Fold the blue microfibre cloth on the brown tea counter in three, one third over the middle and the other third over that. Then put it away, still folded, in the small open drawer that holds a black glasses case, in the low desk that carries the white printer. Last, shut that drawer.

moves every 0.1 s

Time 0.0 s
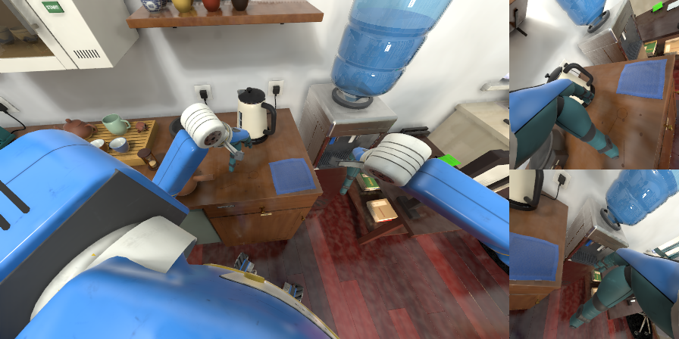C554 R569607323500600500545500589096t515488623i521606624m504606625e621576248 L488609344500600500455500411096t515512623i521394624m504394625e423618297 E527553

R500499499 L500499499
E490500
E465498
E432497
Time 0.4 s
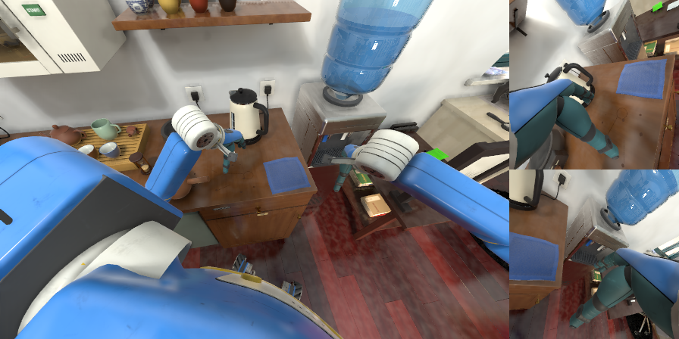C553 R562607328500600500538500593096t515488623i521606624m504606625e620577258 L479609342500600500462500407096t515512623i521394624m504394625e418618291 E522553

E403495
E388495
E392495
E414496
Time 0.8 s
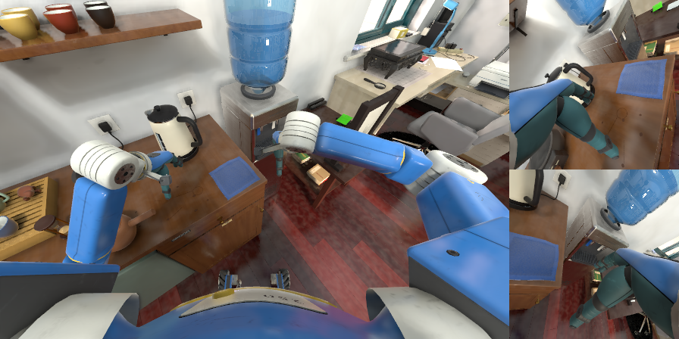C552 R513608346500600500493500600096t515488623i521606624m504606625e596577308 L432609322500600500507500400096t515512623i521394624m504394625e400618248 E496552

E447497
hold
hold
hold
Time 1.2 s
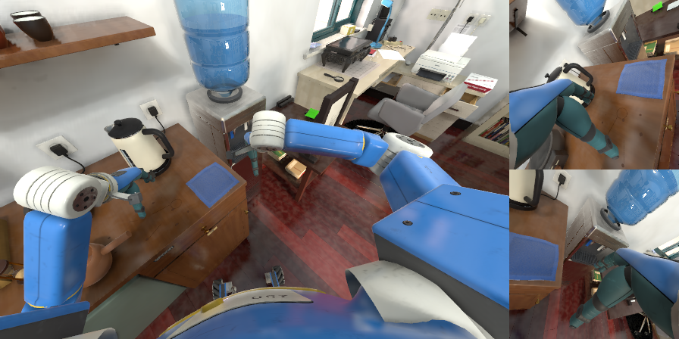C552 R498608346500600500480500598096t515488623i521606624m504606625e585577320 L421610312500600500520500402096t515512623i521394624m504394625e399619235 E488552

hold
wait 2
B500499501
B500494508
B500484520
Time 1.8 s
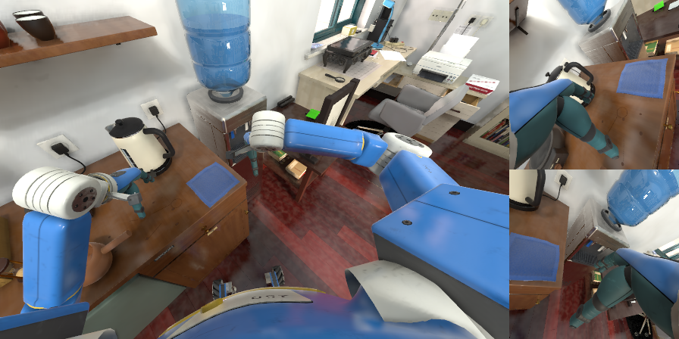C552 R498608346501600500480500598096t515488623i521606624m504606625e586577319 L421610312501600500520500402096t515512623i521394624m504394625e400619236 E488552

B501472533
B501462545
B502455555
B503447565
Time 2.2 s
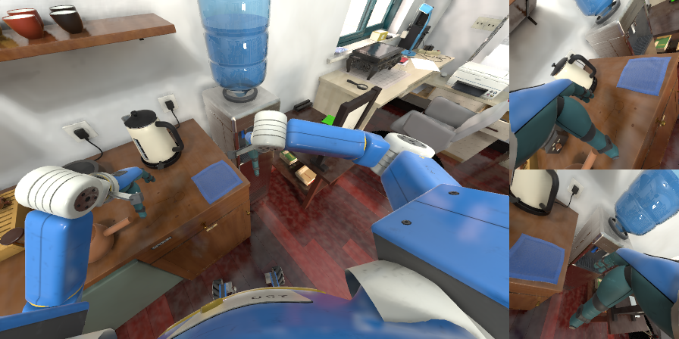C552 R499608347500600500480500598096t515488623i521606624m504606625e587577317 L422609312500600500520500402096t515512623i521394624m504394625e398619238 E488552

B504443570
B504441573
R500499500 L500499500 B504441574
B504442573
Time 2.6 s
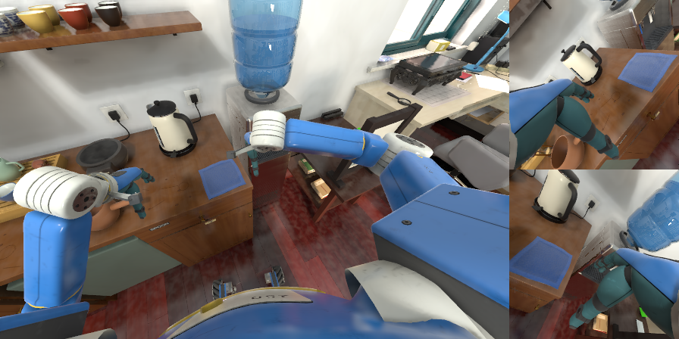C552 R498608346500600500480500598096t515488623i521606624m504606625e585577317 L421609312500600500520500402096t515512623i521394624m504394625e396619238 E488552

B503445568
B503450561
B502457553
B501467542
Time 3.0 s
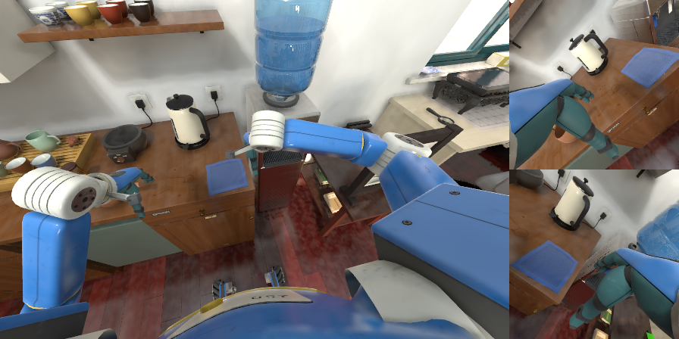C552 R497608346500600500480500598096t515488623i521606624m504606625e583577318 L420609312500600500520500402096t515512623i521394624m504394625e396619236 E488552

B501477530
B501487516
hold
hold
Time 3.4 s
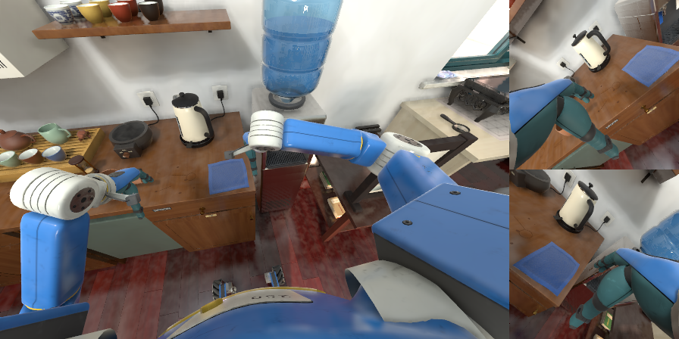C552 R497608346500600500480500598096t515488623i521606624m504606625e583577320 L420609312500600500520500402096t515512623i521394624m504394625e398619234 E488552

hold
hold
hold
hold
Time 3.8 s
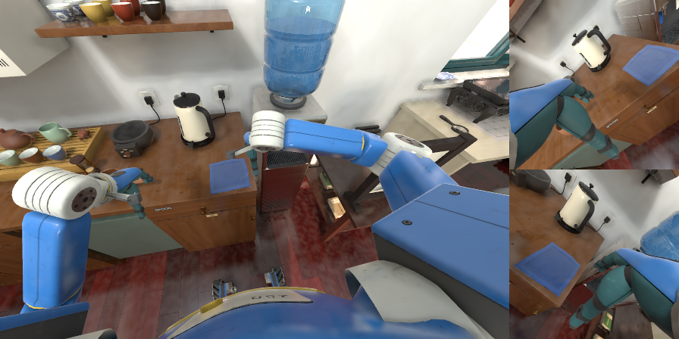C552 R498608346500600500480500598096t515488623i521606624m504606625e585577320 L421610312500600500520500402096t515512623i521394624m504394625e399619235 E488552

hold
hold
hold
R497504501500497500500t500504501i500496501m500495500 L509503506500503500500t500496501i500504501m500505500e495496504
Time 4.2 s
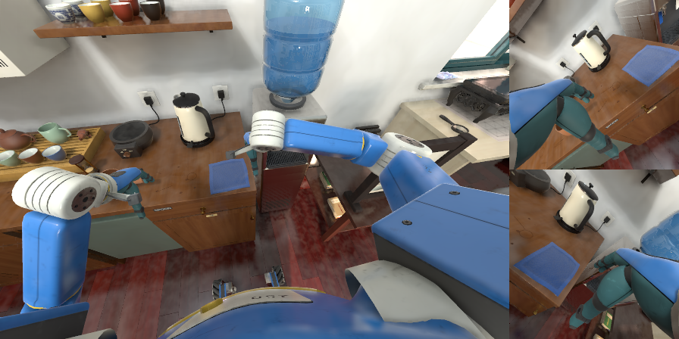C552 R498608346500600500480500598096t515488623i521605624m504606625e585577320 L421610312500600500520500402096t515512623i521394624m504394625e399619235 E488552

R495510503500493500500t500512501i500488501m500488500 L518507515500506500500t500489501i500512501m500512500e491492510
R493514504500490500500t500510501i500486501m500488500 L527511523500508500500i500514501m500512500e496495517
R492516505500488500500t500512500i500489500m500488500 L532513527500510500500t500487500i500511500m500512500
R490519506500487501500t500511500i500489500m500488500 L535515530501511500500t500488500i500511500m500512500
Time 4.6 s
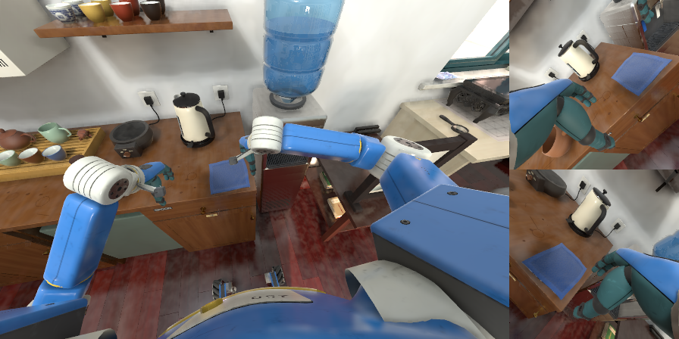C552 R495614348501600500467501594077t515500624i521591626m504593625e586579319 L431614321500600499509499400077t515500624i521409626m504407625e398617242 E488552

R490520506500487501500t500512500i500489500m500488500 L535515530501511500500t500487500i500511500m500512500
R490520505500486500500t500512500i500489500m500488500 L535514529501511500500t500487500i500511500m500512500
R489519505501486500500t500511500i500489500m500488500 L534514529500511499500t500488500i500511500m500512500
R491520505501488501500t500510500i500488500m500488500 L534515529500511499500t500490500i500512500m500512500
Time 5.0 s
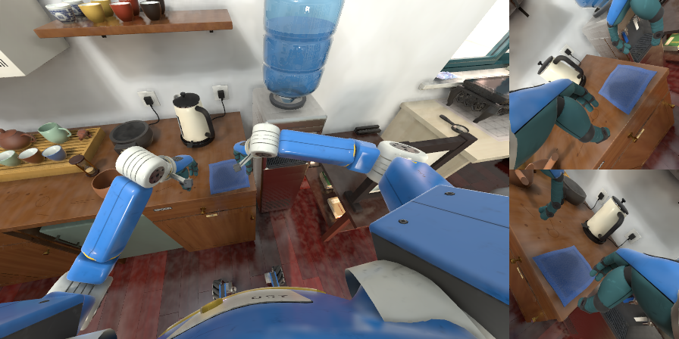C552 R489624351501600500447500585045t515516624i521576626m504576625e585581318 L447622335500600499491499400043t515483624i521424626m504424625e404617252 E488552

R493522503500491501500t500510500i500494500m500495500 L534516529501511500500t500491500i500506500m500505500
R495522502500494500500t500508500i500495500m500495500 L529519524501509500500t500498500i500506500m500505500
R497522501500496500500t500502499i500496499 L523523518501508500500t500497500i500503500m500503500
R498521500t501509498i500490498m500493499 L513526510t500499500m500501500
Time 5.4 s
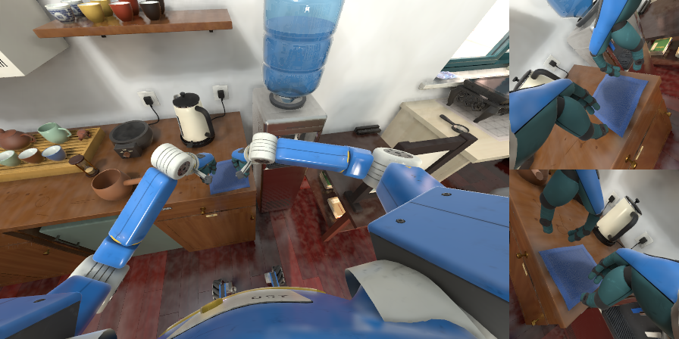C552 R487634352500600500440500580030t515524624i521568625m504570625e584585316 L459631345499600500478500402031t515477624i521431626m504430625e409617259 E488552

R499519499t500503499i500497499m500499499 L505527504t500491498i500506498m500503499
R499516498t501509498i500495499m500498499 L500524500t500498499i500502499m500501499
R500514498t499497501i500504501m500501500e499504498 L500518498t500494499i500504499m500503499
R500507499i500504501m500501501 L500509498t500502501i500497501m500500501
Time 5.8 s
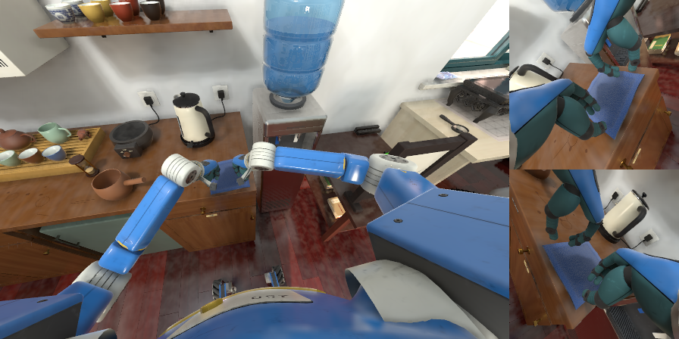C552 R487641352500600500440500580021t516530623i521564624m504567624e584589314 L459640346500600500478500402024t515473623i521435624m504432624e411619256 E488552

R500501500
hold
hold
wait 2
R501498499 L500498499
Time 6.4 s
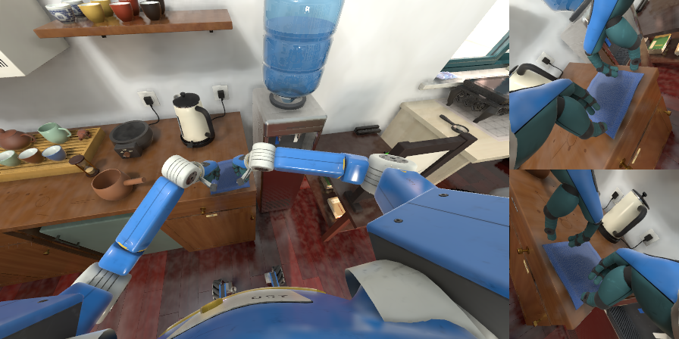C552 R487641352500600500440500580028t515525624i521568625m504568625e584589314 L459641346500600500478500402027t515474624i521432625m504432626e411620256 E488552

R501497499 L500497499
hold
hold
hold
R500502498500499500500 L500502498
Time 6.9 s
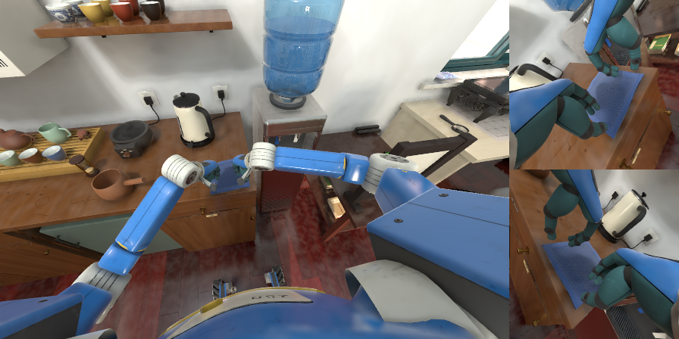C552 R487641352500600500440500580028t515525624i521568625m504568625e584588314 L459641346500600500478500402027t515474624i521432625m504432626e411620256 E488552

R500509497500498500500 L501509497500499500500
R500515497 L501515497
R499516498 L501517498500499500500
R500514499 L500515499
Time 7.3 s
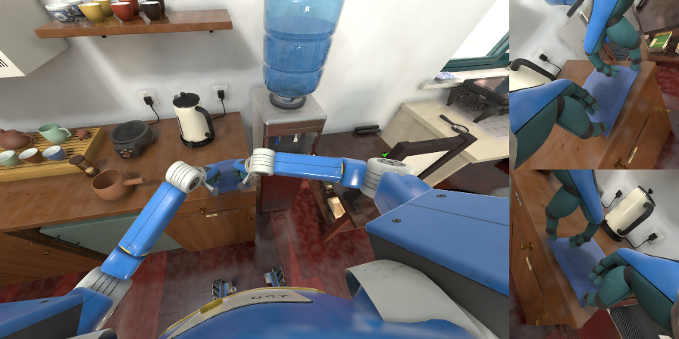C552 R487647352500600500439500579028t515525624i521568625m504568625e584591313 L459647345500600500479500402027t515474624i521432625m504432626e412621253 E488552

R500510499 L500510499
R500506499 L500506499
R500503499 L500503499
R500502499 L500502499
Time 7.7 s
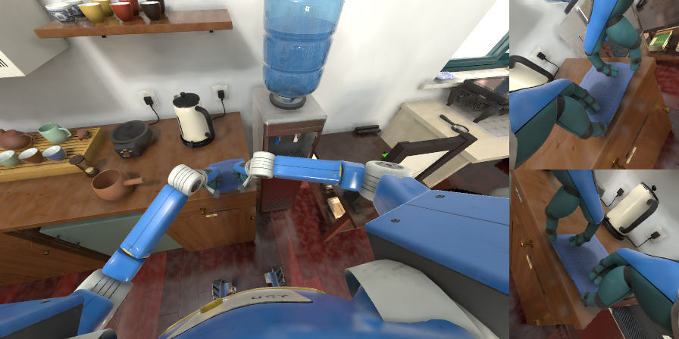C552 R487650352500600500439500579028t515525624i521568625m504568625e583593312 L459650345500600500479500402027t515474624i521432625m504432626e412622252 E488552

R500501499 L500501499
R500501499 L500501499
R500501499 L500502499
R500501499
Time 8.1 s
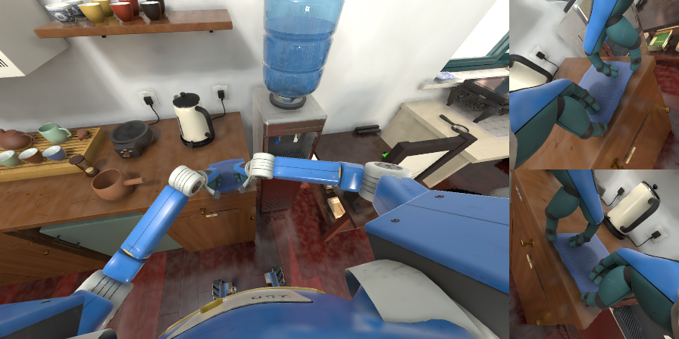C552 R487651352500600500439500579028t515525624i521568625m504568625e583593312 L459652345500600500479500402027t515474624i521432625m504432626e412622252 E488552

hold
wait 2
R500499499 L500500499m500500499
R500500499 L500501499
R500501499 L500501499
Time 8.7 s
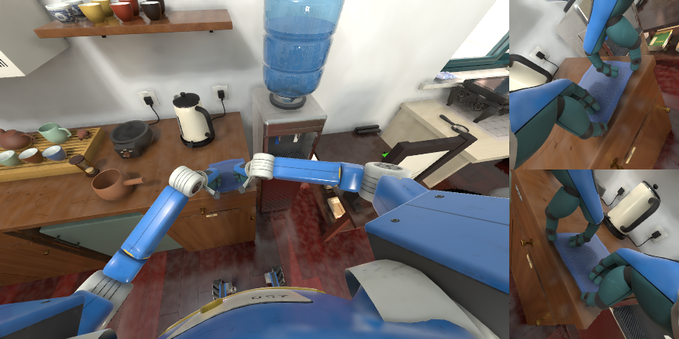C552 R487652352500600500439500579028t515525624i521568625m504568625e583593312 L459652345500600500479500402027t515474624i521432625m504432625e412622252 E488552

R500502499 L500501499i500499500
R500502499
L500502499t500501500m500500501
hold
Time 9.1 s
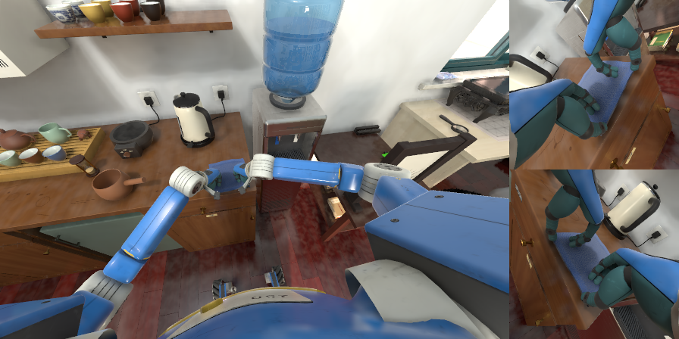C552 R487652352500600500439500579028t515525624i521568625m504568625e583594312 L459652345500600501479500402027t515474624i521432625m504432625e412622252 E488552

hold
Rt500505500i500496500m500495500 Lt500496500i500504500m500505500
R500503499 L500502499499500499500
R500503499499499500500t500505500i500496500m500495500 L500503499t500495500i500504500m500505500
Rt500504500i500496500m500495500 L500503499t500496500i500504500m500505500
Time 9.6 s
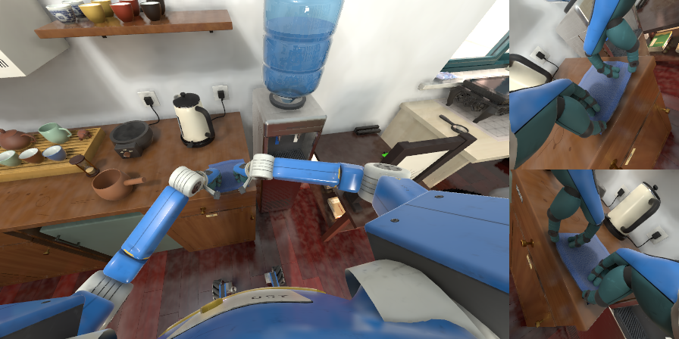C552 R487652352499600500438499578019t515530624i521564625m504563625e583594312 L460652346501600501479501402019t515470624i521436625m504437625e413622252 E488552

Rt500504500i500496500m500495500 Lt500496500i500504500
R501502499i500496500m500495500 L500502499t500496500i500504500m500505500
Rt500504500i500495500m500495500 Lt500496500i500505500m500505500
R501502499t500504500i500495500m500495500 Lt500496500i500505500m500505500
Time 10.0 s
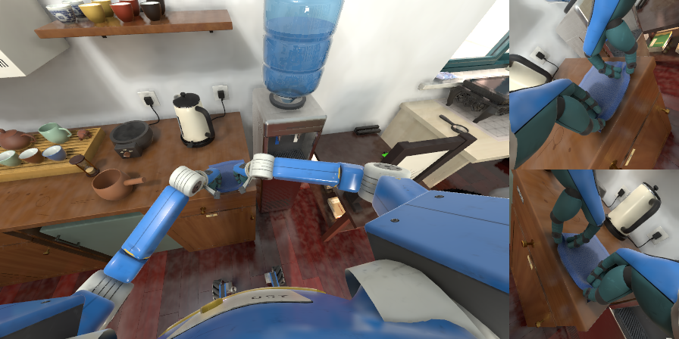C552 R486652352499600500438500578010t515534624i521559625m504558625e583594312 L460652346501600501479501402010t515466624i521440626m504442625e413622252 E488552

Rt500504500i500495500m500495500 L500502498t500496500i500505500m500505500
R501503499t500504500i500495500m500495500 Lt500495500i500506500m500505500
R501503499t500505500i500494500m500494500 Lt500495500i500506500m500505500
R501502499t500505500i500494500m500494500 Lt500495500i500507500m500506500
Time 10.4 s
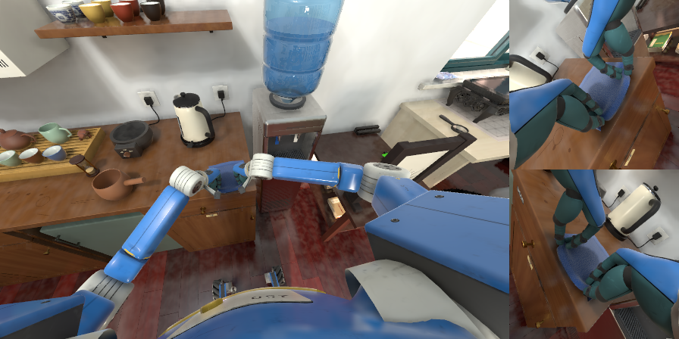C552 R486652352499600500438499578004t515536625i521555626m504555626e583594312 L460652346501600501479501402002t515463625i521445626m504446626e413622252 E488552

Rt500507499i500493499m500499499 Lt500494500i500508499m500506500
Rt500504499i500493498m500497499 Lt500492499i500508498m500501499
Rt501515495i499490496m500493497 Lt500491497m500504498
R502503499t502526490i498483493m500489496 Lt502479492i498513495m500508496
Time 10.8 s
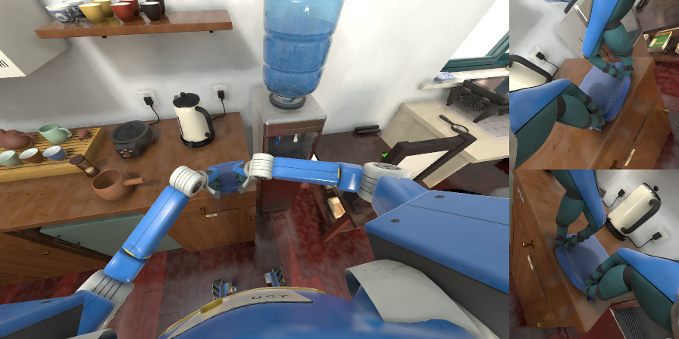C552 R486652352499600500438500578001t515537625i521552626m504554626e582594312 L460652346501600501479501402000t515462626i522449626m504447626e413622252 E488552

Rt503533485i498479490m501487494 Lt503470486i497519491m501512494
Lt504467485i497521490m501513494
hold
R502502500i499479490 L499501499498500500500
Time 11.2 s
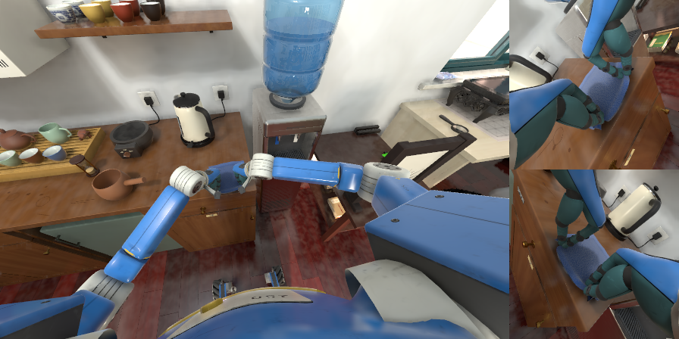C552 R486652352499600500438500578000t515537625i520552626m505553626e582594312 L460652346501600500479500402000t515460625i521453624m504447626e413622252 E488552

R501498501496501498500 L499497501494500500500
R500493503492501496500 L498493504491499499500
R499490506488501496500 L498489507487499498500
R498487507485501496500 L498487508484500497500
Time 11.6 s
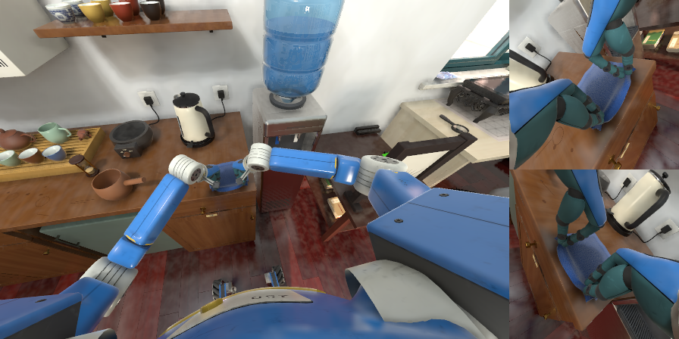C552 R486650353503599489439510578000t516537625i521552626m505553626e580590315 L460650346502599488480489403000t515460625i521453624m504448626e414620259 E488552

R498488507483500496500 L498487509482500496500
R498490507482500496500 L498490510482500496500
R498493508482500495500t503533485 L498493511482500496500
R497495509482500495500 L497496511482500496500
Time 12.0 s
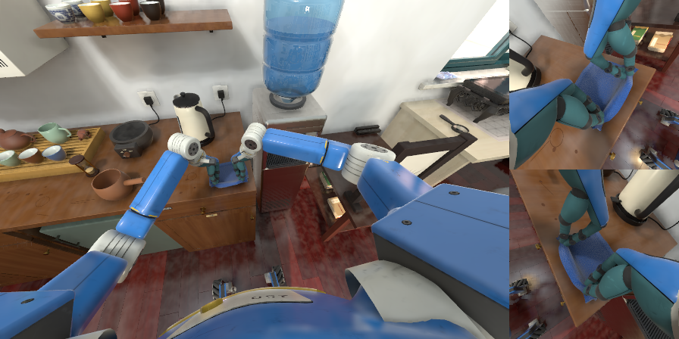C552 R486646355509593464441534573000t516537625i521551626m505552626e572585321 L459646350508592462478465409000t515460625i521453624m504448626e417613273 E488552

R497497509482500496500 L496498512482500496500
R498500510482500496500 L496501513482500496500
R498504511483500496500 L497504514483499496500
R497508511485500496500 L497508513485499496500
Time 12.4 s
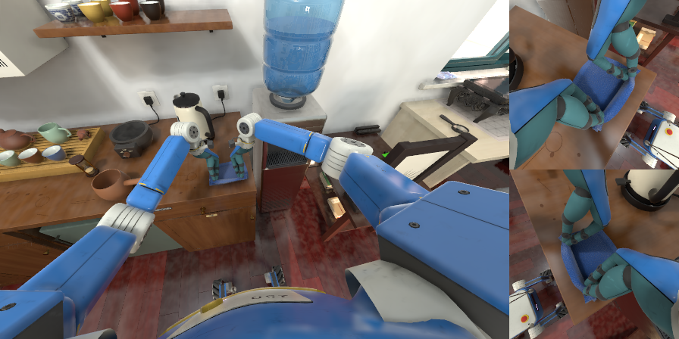C552 R485647359515578439443558559000t516537626i521551626m505552626e559583324 L458647355514576437475441423000t515460625i521453624m504448626e423603286 E488552

R498509510487501497500 L497509512488500497500
R499508507491501498500 L497508508492500498500
R500504503496500499500 L498504503496500499500
R501500499499500499500
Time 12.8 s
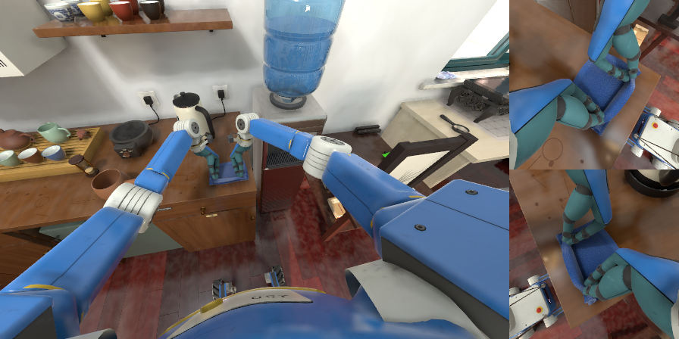C552 R484649361517569430445565552000t516537626i521551626m505552626e546583324 L457649358516568429473434430000t515460625i521453624m504448626e429594294 E488552

R501498498
hold
hold
hold
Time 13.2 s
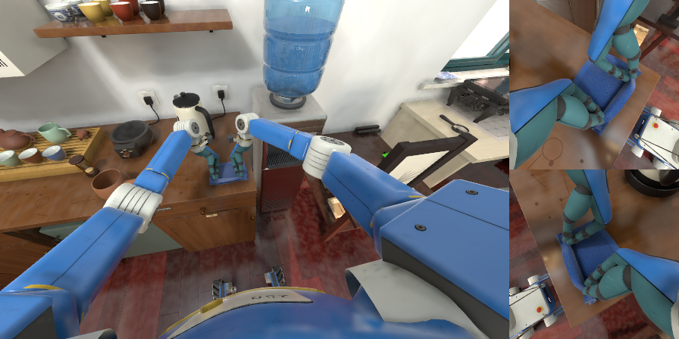C552 R484649362517569430446566552000t516537626i521551626m505552626e546583324 L457649358516569429473434430000t515460625i521453624m504448626e429594294 E488552

R501499499 L500499498
L500499498
hold
R501499499
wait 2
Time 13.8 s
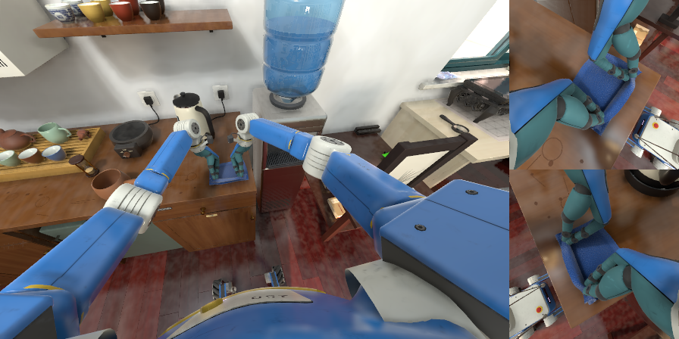C552 R484650362517570430446566552000t516537626i521551626m505552626e546583324 L457650358516569429473434430000t515460625i521453624m504448626e429594294 E488552

R501498499501500500500
R500497499504500501500t502529487i498484492m499492495 L500497499504500501500t503473488i498512494m500509495
R500497500508500502500t501513494i499499498m499502498 L500497500509500502500t501490495i500497500m500499498
R500496501513500503500t500496498i500513501m499511500 L499497501513500504500t500507499i501483502m500489500
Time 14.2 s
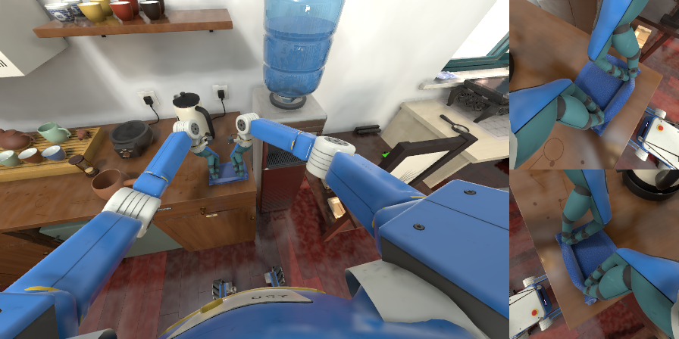C552 R484649362516574434445562556000t515537625i521552626m504553625e550583324 L457649358515573434474438426000t515459625i521452625m503447626e427597291 E488552

R500496502516499504500t500490499i500514500m500512500 L499495502516500504500t500514500i501483501m501486500
R499495502517499505500t499487500i500514499m500513500e526499499 L500495502517500504500t500517500i500483500m501487499
R499496501517500505500t499492501i500507499m500507500 L500496501517500504500t500509501i499492500m500494500
R499496502517500504500i500502500m500503500 L500496502517500504500t500503500i499497500
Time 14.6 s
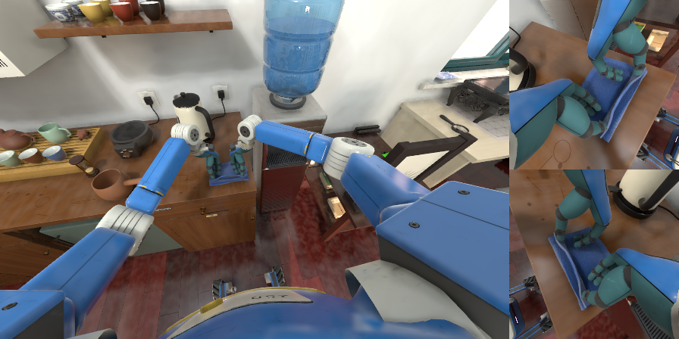C552 R484649364512587451441546567023t515528624i521566625m504566625e561583324 L457649360511586450477454414023t515472624i522434625m504434625e421605284 E488552

R499496501517500504500 L500496502517500504500
R499496501517500504500m500499500 L499497502517500504500t500499500i500501500
R499497502516500504500 L499497501517500503500
R499497502516500505500 L499497502518500503500
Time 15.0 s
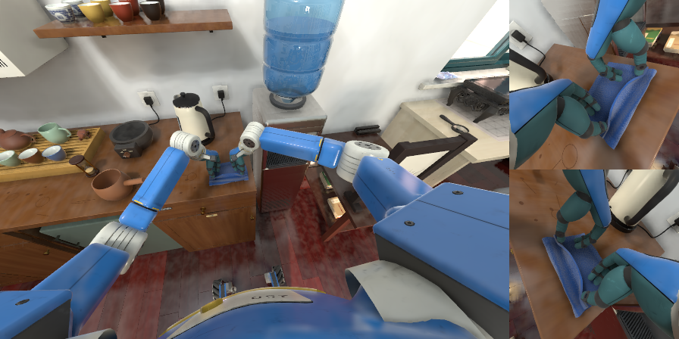C552 R483648366506597477439521577025t515527625i521567625m504567625e569585321 L456648363505597477479478405024t515473624i521434626m504433625e417611275 E488552

R499497502516500505500 L500497502517500504500
R499497500514499504500 L501497501514500504500
R499497500511499502500 L500497501511500503500
R500493501507500501500 L499493501506500501500
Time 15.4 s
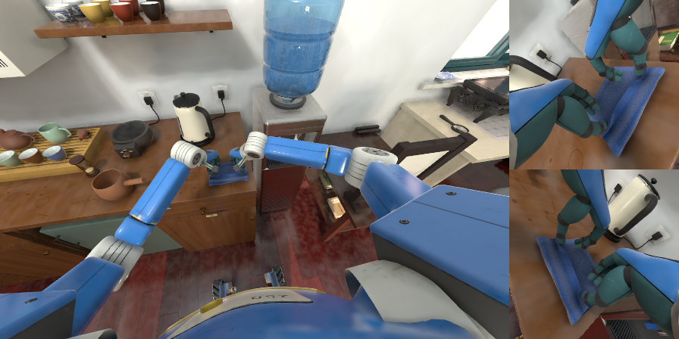C552 R482647368500600498438502578025t515527625i521567625m504566625e574587319 L456647365500600498480498402024t515473625i521434626m504433625e416615269 E488552

R500489503 L499489501
R500487505 L499486503
R499486508 L499486505
R499489515 L497490509
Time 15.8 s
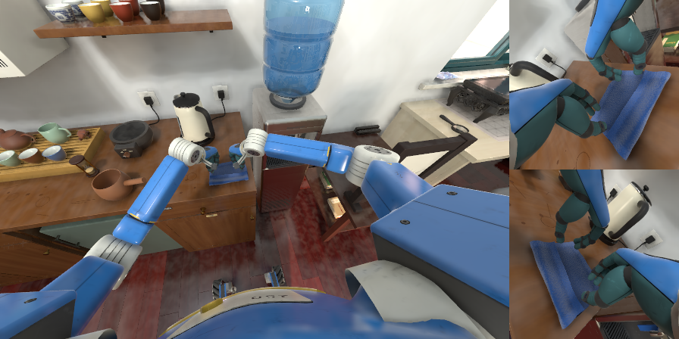C552 R482643371500600500438500579025t515527625i521567625m504566625e574586320 L456643367500600500480500402024t515473625i521434626m504433625e415613270 E488552

R499494521 L495494513
R499499522e489493507 L494499514
R499502519 L495502513
R499501510 L498502507501500500500
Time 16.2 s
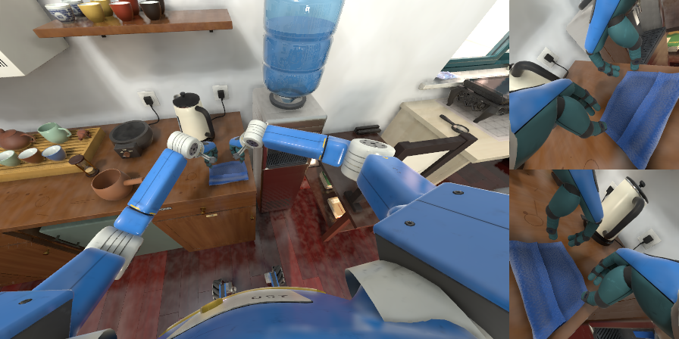C552 R482642380500600500438500579025t515527625i521567625m504566625e571583322 L453642372500600499480499402024t515473625i521434626m504433625e416611274 E488552

R500499502
L500498498
hold
hold
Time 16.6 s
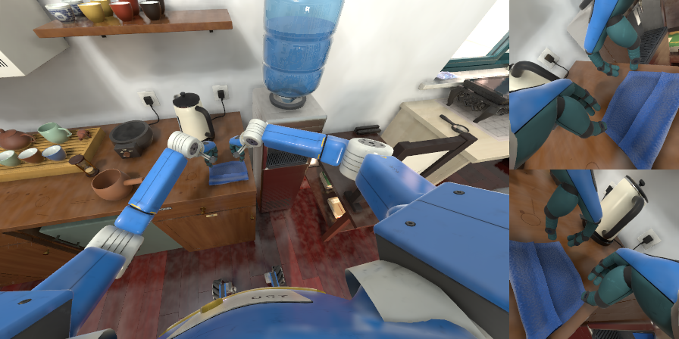C552 R481642380500600500438500579025t515527625i521567625m504566625e570583322 L453642373500600500480500402024t515473625i521434626m504433625e416611275 E488552

hold
R501503499500501500500t500499500i500502500m500502500 L500503500500502500500t500502500i500498500m500498500
R502509499500503500500 L501509502500504500500
R502514499500504500500 L501514503500504500500
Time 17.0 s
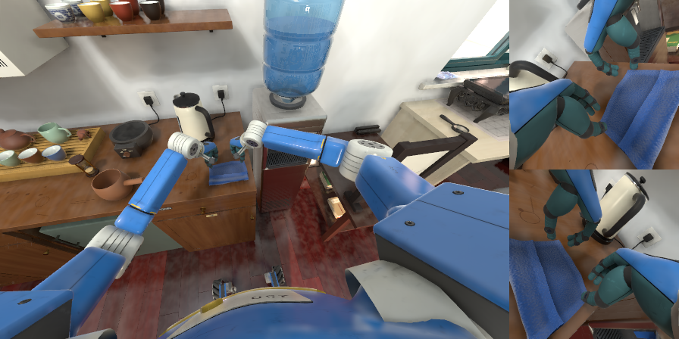C552 R482644381500600500440500580027t515526625i521568625m504568625e570584322 L453645374500600500477500403027t515474625i521432626m504432625e416611275 E488552

R501515499 L501515502
R500514499 L500513500
R500510499 L500509499
R500505498 L500506498
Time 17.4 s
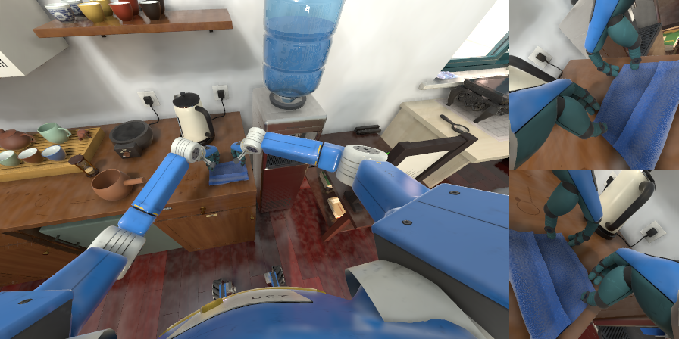C552 R482651380500600500441500581028t515526625i521569625m504568625e569587320 L453650374500600500475500403028t515475625i521432626m504431625e417611274 E488552

R500500499 L500503498
L500502499
R500499499 L500502499
R500501499 L500502499
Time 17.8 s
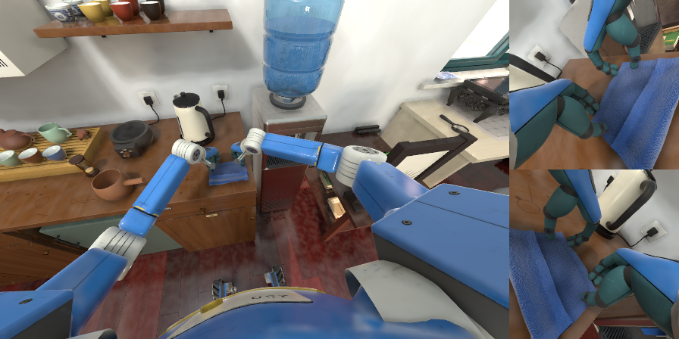C552 R482651381500600500441500581028t515526625i521569625m504568625e568587320 L453652374500600500476500403028t515475625i521432626m504431625e417612274 E488552

R500502499
L500502499
hold
Rt501499500
Lt501500500
Ri500499500
R500501500
hold
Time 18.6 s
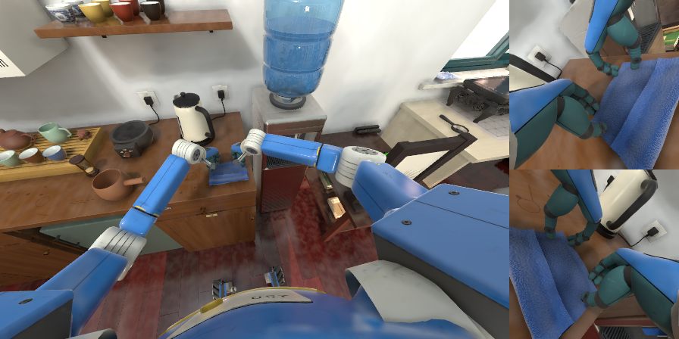C552 R482652381500600500441500581028t515525624i521568625m504568625e568588321 L453652375500600500476500403028t515475624i521432625m504431625e417612274 E488552

Li499499500
R500502499t501499500
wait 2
Li500499500
hold
Li501499500
Ri501500500 L500502499t502500500
hold
Rt500504500i500495500m500495500 Lt501495500i500504500m500505500
R500503499 L500503499t500495500
Rt500505500i500495500m500495500 Li500504500m500505500
